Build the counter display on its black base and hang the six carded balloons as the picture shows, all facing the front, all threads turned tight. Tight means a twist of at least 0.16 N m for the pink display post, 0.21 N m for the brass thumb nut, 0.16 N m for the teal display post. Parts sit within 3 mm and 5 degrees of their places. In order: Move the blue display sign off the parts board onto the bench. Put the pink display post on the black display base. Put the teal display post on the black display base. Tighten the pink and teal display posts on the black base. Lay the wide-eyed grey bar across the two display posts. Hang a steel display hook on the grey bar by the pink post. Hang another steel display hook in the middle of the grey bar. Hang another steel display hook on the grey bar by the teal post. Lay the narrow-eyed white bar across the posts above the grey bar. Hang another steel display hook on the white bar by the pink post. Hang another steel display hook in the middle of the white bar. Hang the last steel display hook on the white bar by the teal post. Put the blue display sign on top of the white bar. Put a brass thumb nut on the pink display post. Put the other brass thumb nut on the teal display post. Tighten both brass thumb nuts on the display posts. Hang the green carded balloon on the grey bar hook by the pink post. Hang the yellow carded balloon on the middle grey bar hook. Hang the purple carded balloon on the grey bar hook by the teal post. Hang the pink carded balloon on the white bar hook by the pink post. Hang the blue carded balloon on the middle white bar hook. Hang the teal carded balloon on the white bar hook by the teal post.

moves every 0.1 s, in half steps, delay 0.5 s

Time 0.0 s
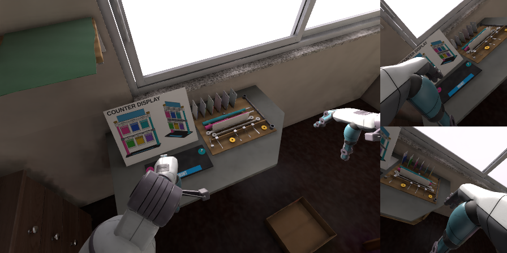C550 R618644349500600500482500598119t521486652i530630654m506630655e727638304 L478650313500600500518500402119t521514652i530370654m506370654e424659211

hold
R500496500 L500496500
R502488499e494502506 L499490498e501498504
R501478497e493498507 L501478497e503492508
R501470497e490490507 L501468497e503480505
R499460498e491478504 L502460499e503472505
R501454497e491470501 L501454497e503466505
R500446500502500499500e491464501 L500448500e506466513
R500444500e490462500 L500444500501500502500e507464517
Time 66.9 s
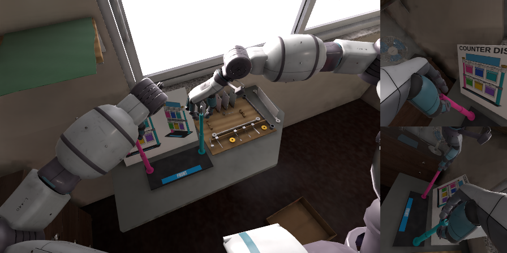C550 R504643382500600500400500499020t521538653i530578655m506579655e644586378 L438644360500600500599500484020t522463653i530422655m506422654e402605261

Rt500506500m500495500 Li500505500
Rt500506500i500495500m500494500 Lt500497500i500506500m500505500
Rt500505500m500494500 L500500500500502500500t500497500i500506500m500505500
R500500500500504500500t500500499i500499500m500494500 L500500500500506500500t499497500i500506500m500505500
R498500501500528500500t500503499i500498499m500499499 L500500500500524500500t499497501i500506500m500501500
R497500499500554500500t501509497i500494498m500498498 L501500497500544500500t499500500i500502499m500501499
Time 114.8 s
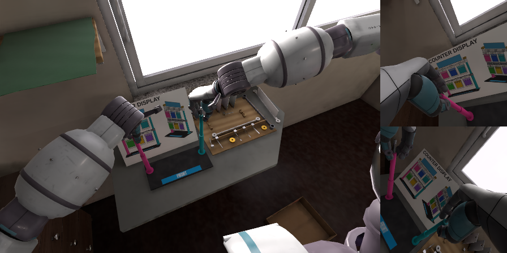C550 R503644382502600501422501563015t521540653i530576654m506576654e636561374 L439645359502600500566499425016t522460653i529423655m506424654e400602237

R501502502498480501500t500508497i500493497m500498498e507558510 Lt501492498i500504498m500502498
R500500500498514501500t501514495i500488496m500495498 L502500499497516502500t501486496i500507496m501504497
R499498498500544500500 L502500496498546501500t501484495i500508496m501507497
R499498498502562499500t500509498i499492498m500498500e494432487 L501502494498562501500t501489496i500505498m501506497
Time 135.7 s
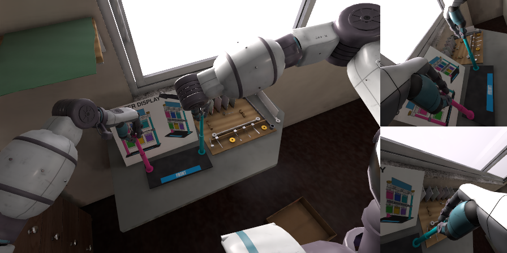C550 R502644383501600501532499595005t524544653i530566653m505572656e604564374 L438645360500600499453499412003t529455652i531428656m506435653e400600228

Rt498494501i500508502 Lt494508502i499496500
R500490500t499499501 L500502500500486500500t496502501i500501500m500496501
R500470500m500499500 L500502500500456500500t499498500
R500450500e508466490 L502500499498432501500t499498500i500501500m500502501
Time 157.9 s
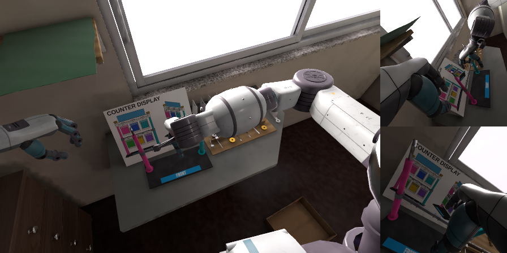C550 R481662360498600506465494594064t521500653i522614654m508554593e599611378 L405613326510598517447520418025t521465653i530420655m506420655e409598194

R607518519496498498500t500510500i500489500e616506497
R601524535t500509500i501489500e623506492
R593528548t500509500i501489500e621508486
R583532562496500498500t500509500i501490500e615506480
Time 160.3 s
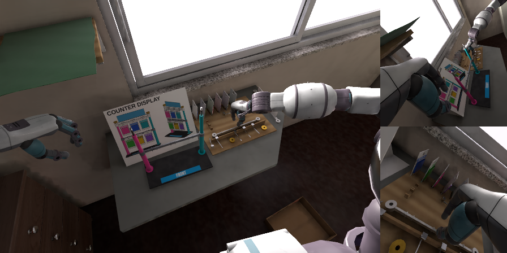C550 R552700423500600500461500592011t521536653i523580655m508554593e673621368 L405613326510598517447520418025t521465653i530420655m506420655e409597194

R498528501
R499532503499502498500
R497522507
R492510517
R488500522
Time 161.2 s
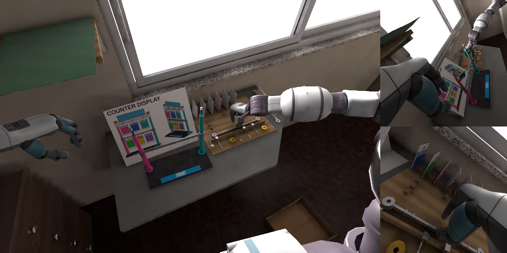C550 R551705425501600500462500592011t521536653i523580655m508554593e671624368 L405613326510598517447520418025t521465653i530420655m506420655e409597194

R437470429503502501500
R431476419503502501500
R429492413503502501500e448512516
R428500418503502501500e439512517
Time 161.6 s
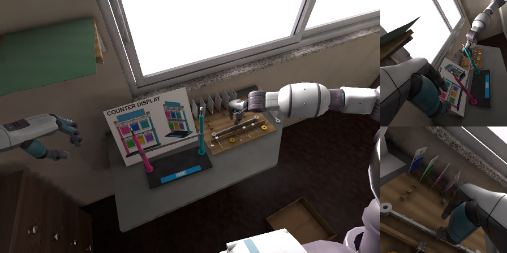C550 R548700427500600500462500592011t521536653i523580655m508554593e669621370 L405613326510598517447520418025t521465653i530420655m506420655e409597194

R436508437503502501500e444516514
R450510459e451516509
R470510477
R483506490
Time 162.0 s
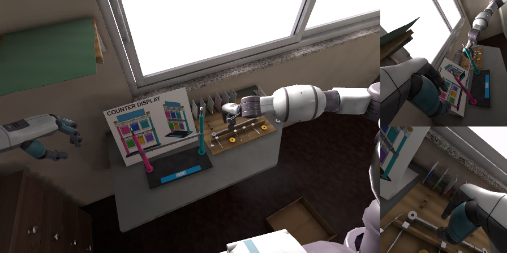C550 R535695411499600502463497593011t521536653i523580655m508554593e661623372 L405613326510598517447520418025t521465653i530420655m506420655e409598194

hold
hold
hold
hold
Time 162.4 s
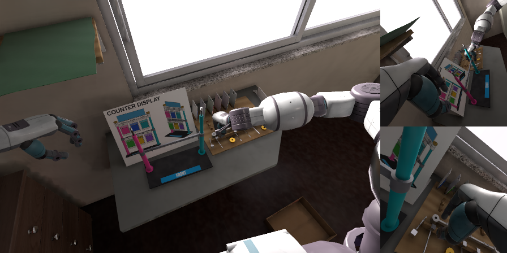C550 R524697401499600504464496593011t521536653i523580655m508554593e651626375 L405613326510598517447520418025t521465653i530420655m506420655e409597194

R518494502
R538492506500502500500
R562490516e559486487
R577494525e573482482
R584498535e581482477
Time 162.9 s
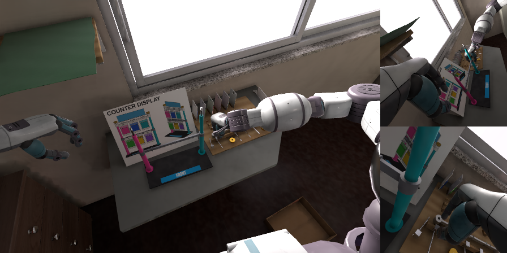C550 R524697401499600504464496593011t521536653i523580655m508554593e650626375 L405613326510598517447520418025t521465653i530420655m506420655e409597194

R581506537e574490474
R564508534e558492478
R546510525e540496485
R527506515e525496490
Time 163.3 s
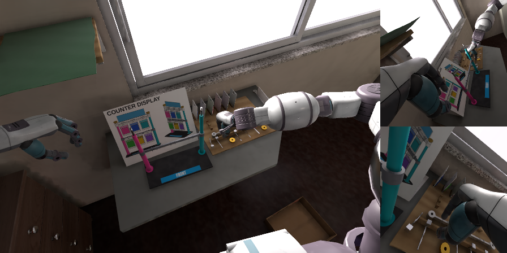C550 R535696404499600504465496593011t521536653i523580655m508554593e661624372 L405613326510598517447520418025t521465653i530420655m506420655e409597194

R513504508500502500500
R505500504
hold
hold
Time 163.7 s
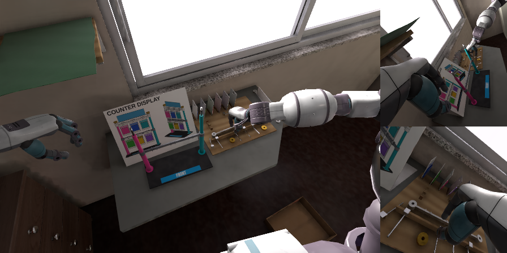C550 R548697410499600504464496593011t521536653i523580655m508554593e673622368 L405613326510598517447520418025t521465653i530420655m506420655e409598194

hold
R497514499
R497526499501502502500
R499530498
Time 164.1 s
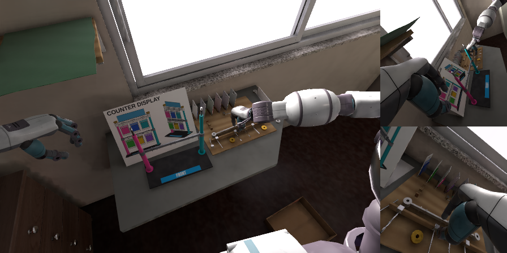C550 R550698411499600504465496594011t521536653i523580655m508554593e674622367 L405613326510598517447520418025t521465653i530420655m506420655e409597194

R500522500
R500520500
R502520499
R502512499e498500501
hold
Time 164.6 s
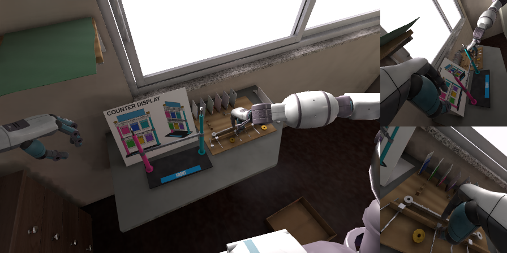C550 R550702411498600504466496594011t521536653i523580655m508554593e674625367 L405613326510598517447520418025t521465653i530420655m506420655e409598194

R501506502
hold
Rt500503501i500495500
Rt500504500i501494500
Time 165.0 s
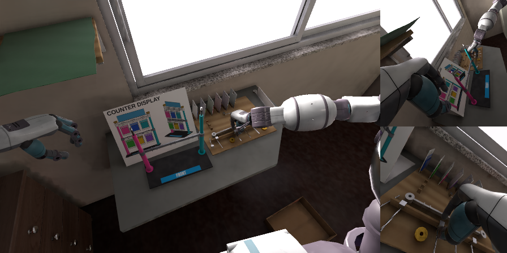C550 R550704411498600504466496594011t521536653i523580655m508554593e673626366 L405613326510598517447520418025t521465653i530420655m506420655e409598194

Rt500505500i501493500
Rt500506500i501493500
Ri501494500
Rt500504500i500497500
Rt500502499i501496499
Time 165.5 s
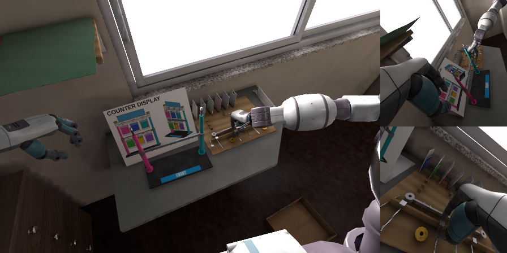C550 R550704411498600504466496594009t521537653i523578655m508554593e673626367 L405613326510598517447520418025t521465653i530420655m506420655e409598194

Rt500505498i501492497m500500497
Rt500506498i501491497m500499496
hold
R502498499i501493498m500500496
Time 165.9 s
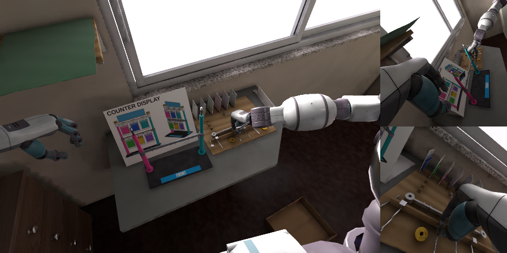C550 R550704411498600504466496594001t522542654i524572656m508554593e673626367 L405613326510598517447520418025t521465653i530420655m506420655e409598194

R502488499m500500496
R500476500
R500468500m500500496
R500474500
R500486500m500500496
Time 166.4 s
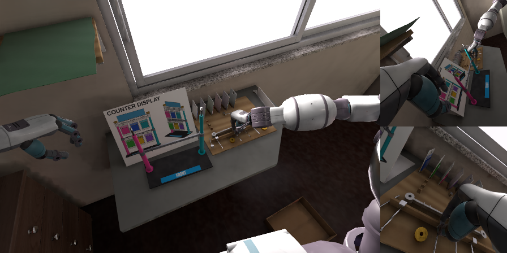C550 R550704411498600504466496594000t521542653i524571655m508554588e673626367 L405613326510598517447520418025t521465653i530420655m506420655e409598194

hold
Rm500501497
hold
R493494490
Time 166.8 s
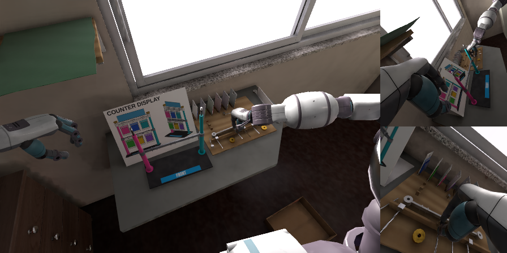C550 R550699411498600504466495594000t521542653i524571655m509554584e674624367 L405613326510598517447520418025t521465653i530420655m506420655e409598194

R487484473
R473470449e481490511
R459460429499502498500e468486517
R448452417e454488521
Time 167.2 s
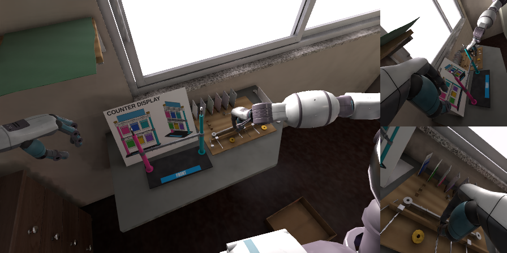C550 R550699411498600504466495594000t521542653i524571655m509555580e674624367 L405613326510598517447520418025t521465653i530420655m506420655e409598194

R442450411e446490524
R442450411t502506498e437490525
R437450414497502499500e427488528
R434450419e417488527
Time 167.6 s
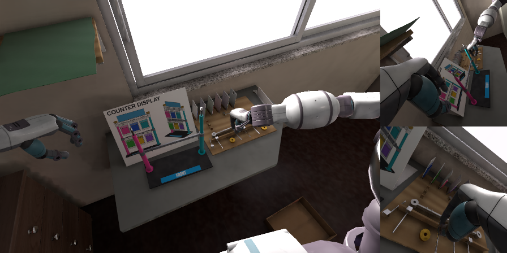C550 R545694402498600504467495594000t521542653i524571655m509555580e671622369 L405613326510598517447520418025t521465653i530420655m506420655e409598194

R427452421e404490526
R422454424498500497500e396490524
R417456431e385492520
R413458438499502498500e382488515
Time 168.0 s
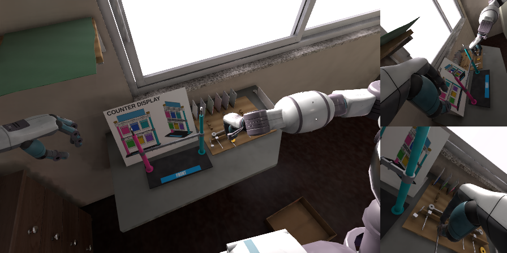C550 R533683384498600504467496594000t522542653i524570655m509555580e659620373 L405613326510598517447520418025t521465653i530420655m506420655e409597194

R407462445e379488510
R399466455497502499500e377488503
R393472463e377490496
R389476476e382488490
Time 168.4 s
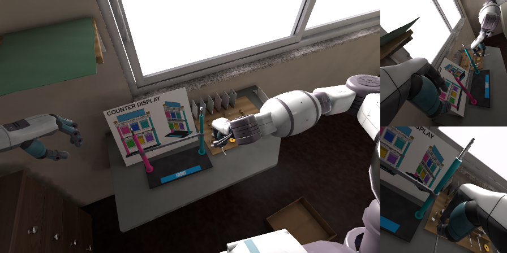C550 R518674369499600503468497595000t522542653i524570655m509555580e639619378 L405613326510598517447520418025t521465653i530420655m506420655e409597194

R388484484e388492484
R388488496500500500500e396492481
R388494506e399496476
R387498516498502501500e407496473
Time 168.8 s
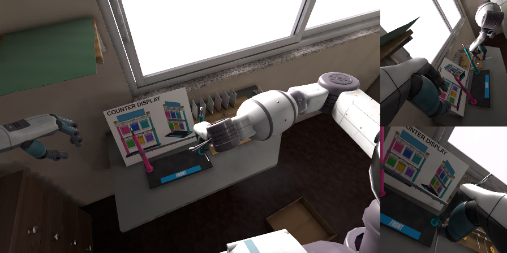C550 R498667359500600501469499595000t522542653i524570655m509555580e613616379 L405613326510598517447520418025t521465653i530420655m506420655e409597194

R389502524e412496470
R401504528e426494473
R423506525
R452506518
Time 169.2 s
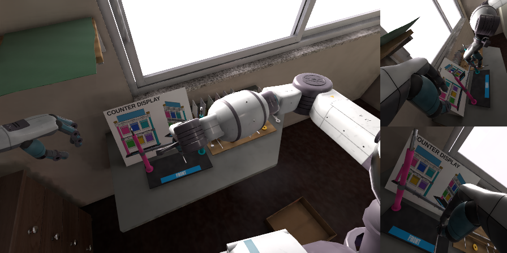C550 R475664357501600501470500595000t522542653i524570655m509555580e591615375 L405613326510598517447520418025t521465653i530420655m506420655e409598194

R475502512
R490502507
hold
hold
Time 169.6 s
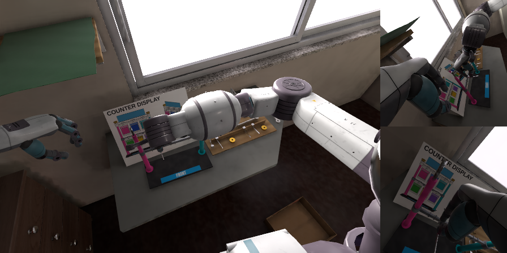C550 R455665361501600499470501596000t522542653i524570655m509555580e574614370 L405613326510598517447520418025t521465653i530420655m506420655e409598194

hold
R501502502502502503500
R501502502503502505500
R501502502505502504500
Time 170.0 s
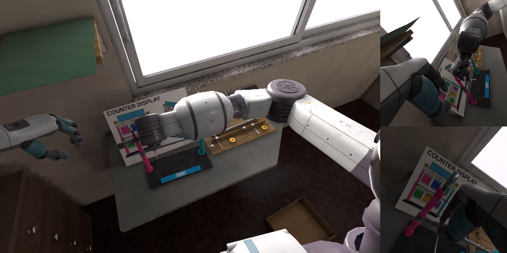C550 R451665363500600500470500595000t522542653i524570655m509555580e572614368 L405613326510598517447520418025t521465653i530420655m506420655e409598194

R501502502505502504500
R500502500
R500502500
R500504500
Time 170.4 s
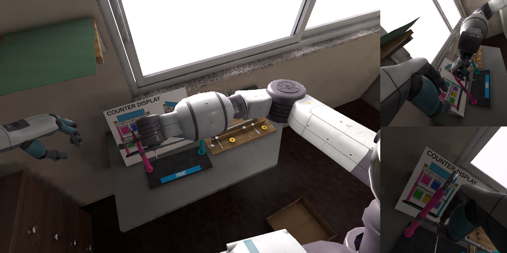C550 R451665363498600501471498596000t522542653i524570655m509555580e572614369 L405613326510598517447520418025t521465653i530420655m506420655e409598194

R500506500
R499506503
R499502506
R499500506
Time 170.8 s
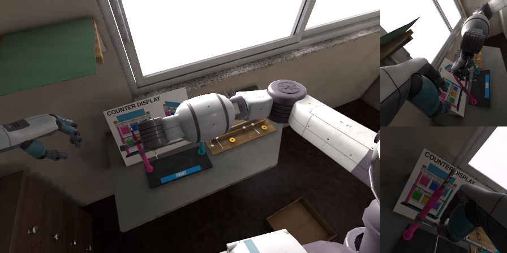C550 R451666363497600504472496596000t522542653i524570655m509555580e573615369 L405613326510598517447520418025t521465653i530420655m506420655e409598194

R498500504
R499502503
R499506503
R501508502
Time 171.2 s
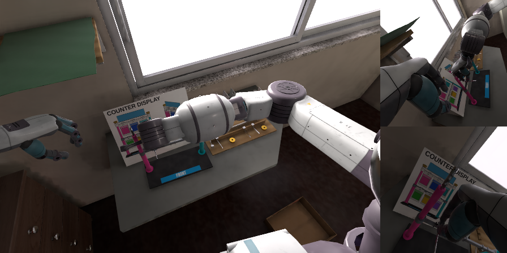C550 R451667364497600504472496596000t522542653i524570655m509555580e573615369 L405613326510598517447520418025t521465653i530420655m506420655e409598194

R500510500
hold
hold
hold
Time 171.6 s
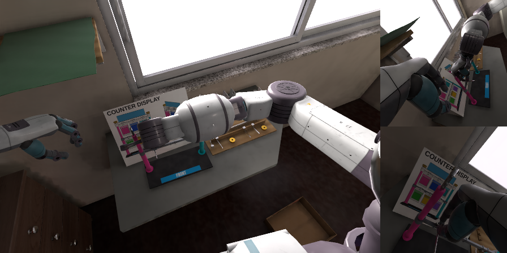C550 R451667364497600503472496596001t522541653i524570655m509555580e573616369 L405613326510598517447520418025t521465653i530420655m506420655e409597194

R503504501500500514500e526510509
R506510501498498526500
R507512503499498520500
R503512501t501505499i501496499
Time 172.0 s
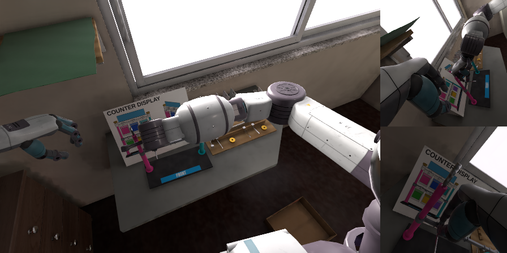C550 R451668364497600503472496596001t522541653i524570655m509555580e573616368 L405613326510598517447520418025t521465653i530420655m506420655e409598194

Rt500502500i500499500
Rt500499500i500501500
Rt500499500
R501502502t500499500i500501500
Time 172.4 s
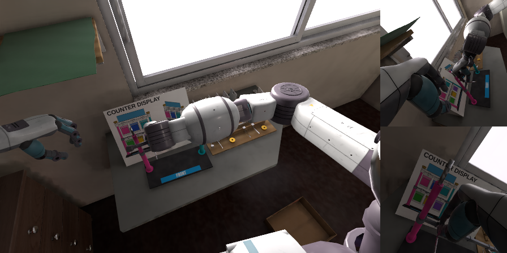C550 R451669364485599503472493596001t522541653i524570655m509555580e579620370 L405613326510598517447520418025t521465653i530420655m506420655e409597194

Rt500498500i500501500
Rt500496500i499503500
Rt500492500i499508500m500500502
Rt500491500i499509500
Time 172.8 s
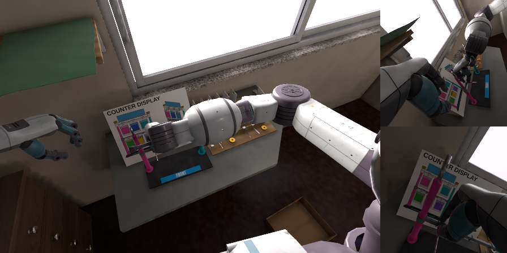C550 R451670364485599503472493596003t522540653i524571655m509555580e579621370 L405613326510598517447520418025t521465653i530420655m506420655e409597194

Rt499492500m500499509
Rt499493500m500500505
Rm500500504
R499498498t499496501m500500503
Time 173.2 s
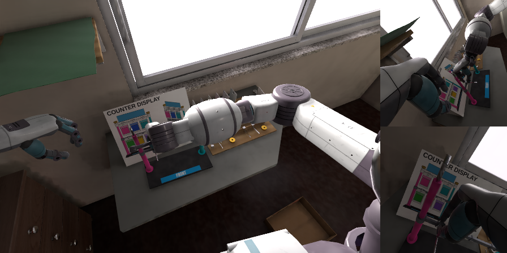C550 R451670364485599503472493596007t522537653i524574655m509555580e579621370 L405613326510598517447520418025t521465653i530420655m506420655e409597194

R500484500m500500503
R502466499t499498501m500500503
R519462497t500503500m500500503e517478510
R543470488t501505500m500500503e533482516
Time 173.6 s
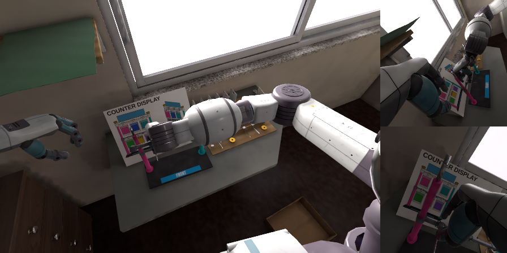C550 R451670364485599503472493596017t522531652i523581655m509555587e579621370 L405613326510598517447520418025t521465653i530420655m506420655e409597194

R575484483t501506500e559494523
R599494479t500505500e580502526
R612504480499498498500m500500501e592504525
R614510483499498496500e594506521
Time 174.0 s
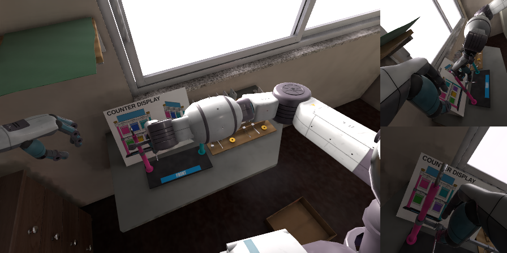C550 R452665364485599503472493596019t521529653i523581655m509554590e580618371 L405613326510598517447520418025t521465653i530420655m506420655e409597194

R614514490e596506517
R613516499499500496500e601506514
R613520506e606506510
R611524514498500494500e610506505
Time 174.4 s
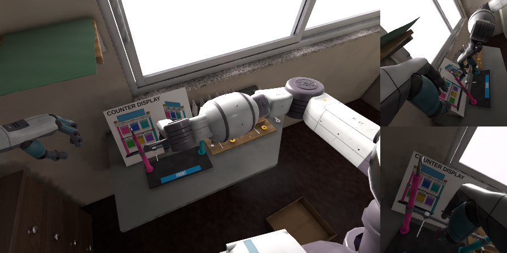C550 R467663360484599503472492596013t522535653i523581655m509554592e590617375 L405613326510598517447520418025t521465653i530420655m506420655e409598194

R611528524e615506499
R606532535499498496500e618506493
R601536543499498496500e618506488
R595538552499498496500e614504483
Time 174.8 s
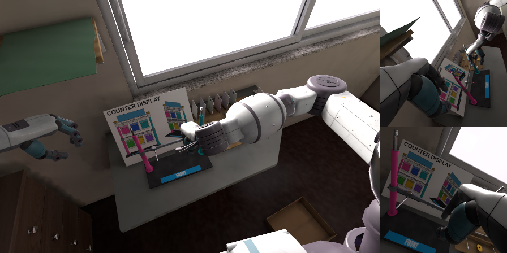C550 R493666359486599504471492595012t521535653i523581655m509554593e616619379 L405613326510598517447520418025t521465653i530420655m506420655e409598194

R589540561499500496500e608502478
R585540566499500496500e603500474
R580540572499498496500e596500471
R576544574499498496500e586500471
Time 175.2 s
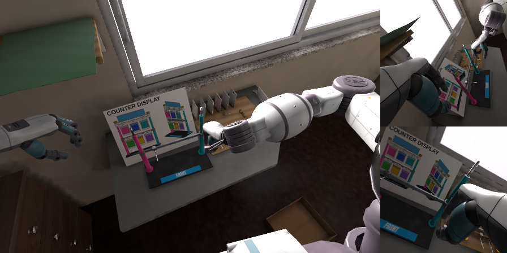C550 R515673366488599504469493595012t521535653i523581655m509554593e640620378 L405613326510598517447520418025t521465653i530420655m506420655e409597194

R573542579e576498470
R569540581501498497500e569498470
R567540585501498494500e557500474
R565538586e549496476
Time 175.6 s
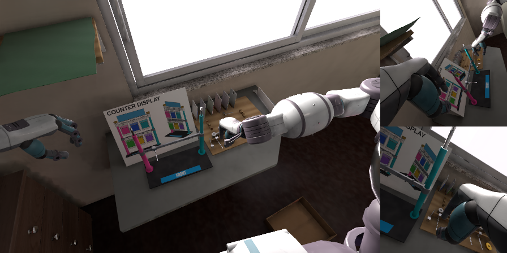C550 R533681379491600503468494595012t521535653i523581655m509554593e661621373 L405613326510598517447520418025t521465653i530420655m506420655e409597194

R565536586502498496500e545496477
R564532585502498496500e539496479
R551526569e526498485
R539520551501500497500e518498490
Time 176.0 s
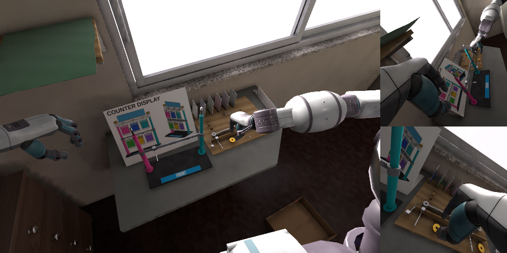C550 R547689396495600503467495594012t521535653i523581655m509554593e675620367 L405613326510598517447520418025t521465653i530420655m506420655e409598194

R523512530
R510504515502500499500
hold
R501500502
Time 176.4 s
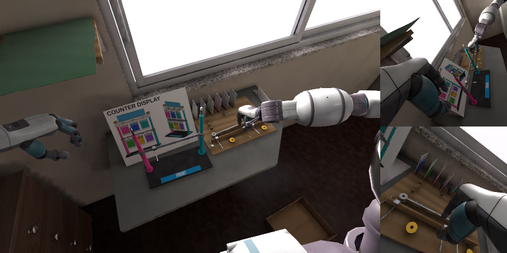C550 R560696413497600504466496594012t521535653i523581655m509554593e683619363 L405613326510598517447520418025t521465653i530420655m506420655e409597194

hold
hold
R499514498
R499526498500502500500
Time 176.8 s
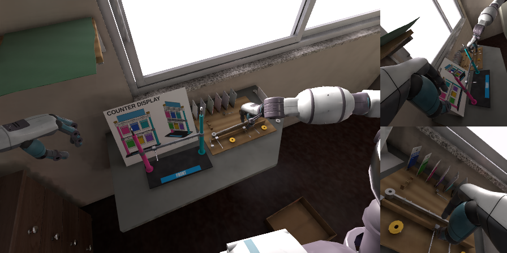C550 R563698417498600504466496594012t521535653i523581655m509554593e684619362 L405613326510598517447520418025t521465653i530420655m506420655e409598194

R499530498
R500522500
R502520499
R502518499
R500512500
